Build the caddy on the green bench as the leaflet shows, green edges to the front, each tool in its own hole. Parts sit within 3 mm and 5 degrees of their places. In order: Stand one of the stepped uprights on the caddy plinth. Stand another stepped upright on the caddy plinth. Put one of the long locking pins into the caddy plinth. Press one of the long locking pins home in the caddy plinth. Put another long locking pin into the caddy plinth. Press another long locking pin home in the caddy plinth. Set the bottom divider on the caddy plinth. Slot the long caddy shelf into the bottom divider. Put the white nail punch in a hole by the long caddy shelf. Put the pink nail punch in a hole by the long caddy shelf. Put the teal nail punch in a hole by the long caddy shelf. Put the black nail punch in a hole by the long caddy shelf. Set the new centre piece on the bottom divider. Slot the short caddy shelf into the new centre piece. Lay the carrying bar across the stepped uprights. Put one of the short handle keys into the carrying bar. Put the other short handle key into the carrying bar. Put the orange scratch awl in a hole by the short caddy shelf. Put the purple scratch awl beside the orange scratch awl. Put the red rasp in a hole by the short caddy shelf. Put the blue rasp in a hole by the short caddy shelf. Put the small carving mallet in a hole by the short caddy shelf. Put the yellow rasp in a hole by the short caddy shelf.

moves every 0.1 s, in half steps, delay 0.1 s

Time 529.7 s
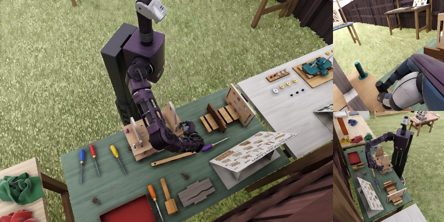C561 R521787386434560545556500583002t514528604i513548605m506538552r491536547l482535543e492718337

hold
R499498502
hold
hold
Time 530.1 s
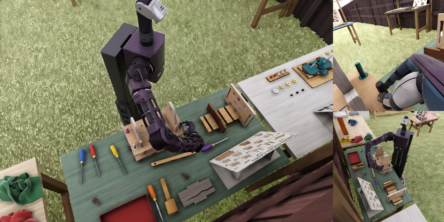C561 R521787386434560545556500583002t512528604i513548605m506538552r491536547l482535543e492717336

hold
R501494503
R501492503
hold
R499496502
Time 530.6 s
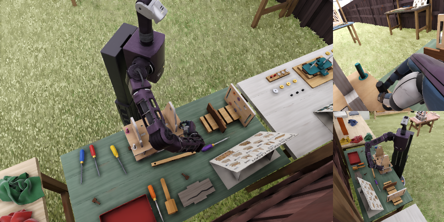C561 R521786386434560545556500583002t512528604i513548605m506538552r491536547l482535543e492717336

hold
hold
hold
R499500502
R498504499501500498500
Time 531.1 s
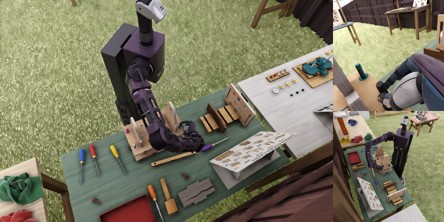C561 R521786386434560545556500583002t512528604i513548605m506538552r491536547l482535543e492717336

R498506499
R499508502
R498508504498498499500
R499498502500500500500
